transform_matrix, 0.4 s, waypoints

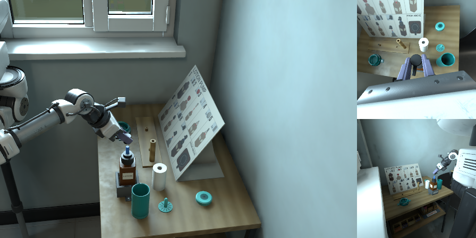R 619 -91 242, 58 25 -77, 39 -92 0, 27. Base. Camera 630 -1057 1034, 13 80 -59, 99 -10 8
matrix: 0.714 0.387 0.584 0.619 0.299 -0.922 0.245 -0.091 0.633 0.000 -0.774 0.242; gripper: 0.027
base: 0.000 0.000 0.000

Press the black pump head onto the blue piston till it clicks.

matrix: 0.714 0.386 0.584 0.620 0.299 -0.922 0.245 -0.091 0.634 0.000 -0.774 0.236; gripper: 0.015
